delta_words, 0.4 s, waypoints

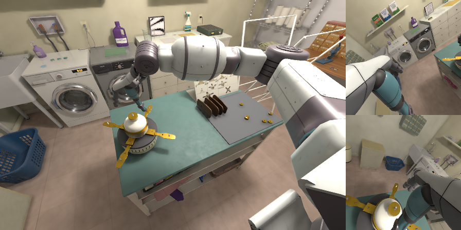R -200 404 452, 1 100 0, -95 1 31, 119, tips 22 -14 152, 33 128 154, 9 128 154. L -592 127 59, 0 100 0, 42 0 -91, 119, tips 21 14 152, 30 -130 154, 6 -130 154. Base. Head -25 46. Camera 685, 0 72 69, 100 0 0

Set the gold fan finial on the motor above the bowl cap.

R right 15 up 3 away 4 close 15t499511502i500491500m500490500 B500500500 E500500
